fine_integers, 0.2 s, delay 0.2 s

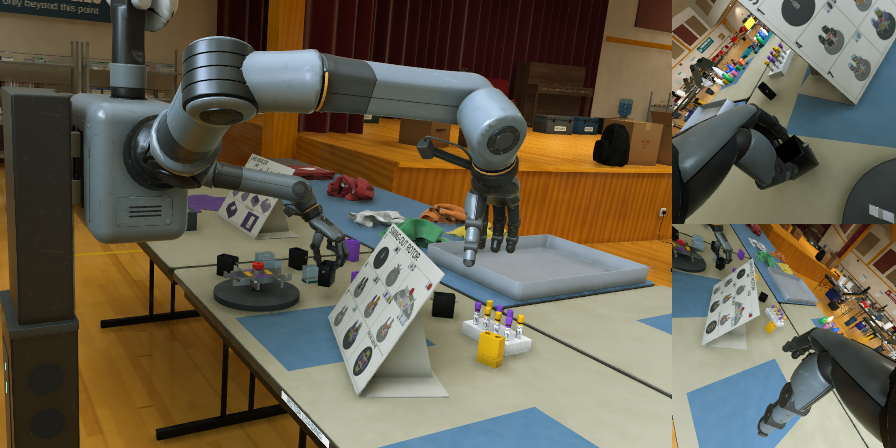R 441 -558 1181, -1 0 -100, 84 54 -1, 96, tips 17 -13 122, 29 106 123, 6 107 125, -18 107 121. L 664 248 902, 1 1 -100, -68 73 0, 29, tips 16 -24 123, 26 -70 124, 6 -70 124, -13 -40 60. Base. Camera -249 -1249 1425, 51 83 -23, 86 -51 8
44138,-55821,118141,-15017,-27509,47,9600,1686,-1273,12193,2906,10598,12349,560,10701,12461,-1797,10681,12108,66444,24777,90158,-11398,29132,100,2940,1607,-2421,12322,2562,-6994,12447,560,-7028,12428,-1326,-4027,5951,0,0,0

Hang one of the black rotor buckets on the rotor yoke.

44027,-55788,118201,-15024,-27521,51,9600,1682,-1267,12195,2905,10593,12351,560,10697,12462,-1797,10676,12109,58446,30568,95847,-5936,30249,202,1453,2149,-6311,10696,2370,-4776,11740,560,-4986,11614,-1329,-4162,5745,0,0,0
